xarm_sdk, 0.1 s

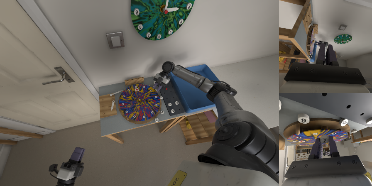R 419 -421 64, -8 61 -79, -99 -12 0, 22. L 418 163 118, 57 -82 2, -1 2 100, 8. Base. Head -43 59. Camera 209 -46 693, 37 -35 -86, -69 -73 0
right.set_servo_cartesian([419.0, -420.8, 64.0, -179.9, 37.9, -82.8])
right.set_gripper_position(199)
left.set_servo_cartesian([418.1, 163.1, 117.6, 88.9, 0.0, 34.5])
left.set_gripper_position(72)
base.move(0.0, 0.0, 0.0)
head.move(-43.4, 59.5)

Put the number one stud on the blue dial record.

right.set_servo_cartesian([428.3, -408.5, 65.6, -180.2, 32.6, -65.5])
right.set_gripper_position(3)
left.set_servo_cartesian([418.4, 163.5, 117.8, 89.0, 0.0, 34.5])
left.set_gripper_position(81)
head.move(-43.5, 59.4)
